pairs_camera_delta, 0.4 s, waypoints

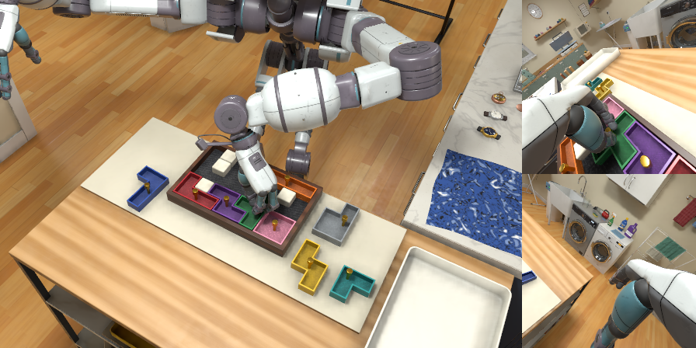R -600 -247 1220, -2 65 76, -27 73 -63, 119, tips 21 -14 152, 30 130 154, 6 130 155. L -11 79 1281, -2 66 75, -67 -57 48, 5, tips 21 -44 154, 35 -68 155, 9 -73 155. Base. Camera 1092, 2 -65 -76

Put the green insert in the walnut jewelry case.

R: position x=+0 y=+0 z=+0 thumb thumb_x=+0 thumb_y=+0 thumb_z=+0 index index_x=+0 index_y=+0 index_z=+0 | L: position x=+2 y=-8 z=-13 grip=+9 thumb thumb_x=+0 thumb_y=+6 thumb_z=+0 index index_x=+0 index_y=-7 index_z=+0 middle middle_x=+0 middle_y=-5 middle_z=+0
